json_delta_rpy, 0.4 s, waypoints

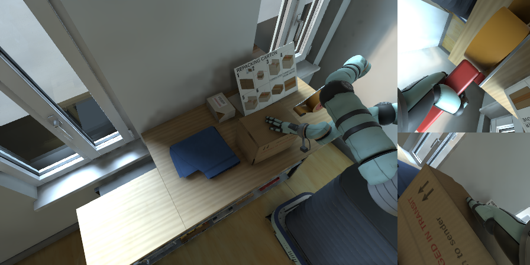R 435 177 157, 29 12 -95, 89 33 31, 27, tips 47 87 63, 23 122 80, 4 131 83. L 527 -189 253, 82 -26 -51, 58 41 71, 0, tips 16 -46 86, 17 -29 67, 5 -26 66. Base. Camera 94 692 983, 53 -18 -83, -42 -90 -7

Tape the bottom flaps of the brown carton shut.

{"right": {"position": {"x": -0.1, "y": -1.0, "z": -7.5}, "rotation": {"roll": -1.0, "pitch": 1.9, "yaw": -0.1}, "grip": 0.14, "thumb": {"thumb_x": 0.8, "thumb_y": -0.2, "thumb_z": 0.9}, "index": {"index_x": -1.0, "index_y": -12.1, "index_z": 11.0}, "middle": {"middle_x": -1.0, "middle_y": -10.0, "middle_z": 10.1}}, "left": {"position": {"x": 0.1, "y": 28.4, "z": -33.7}, "rotation": {"roll": 6.1, "pitch": -0.3, "yaw": 0.0}, "thumb": {"thumb_x": 6.0, "thumb_y": -16.2, "thumb_z": -19.3}, "index": {"index_x": -0.9, "index_y": 0.8, "index_z": -2.7}, "middle": {"middle_x": -0.4, "middle_y": -0.1, "middle_z": -2.5}}, "base": {"forward": -0.1, "left": -0.1, "turn_left": 0.0}}
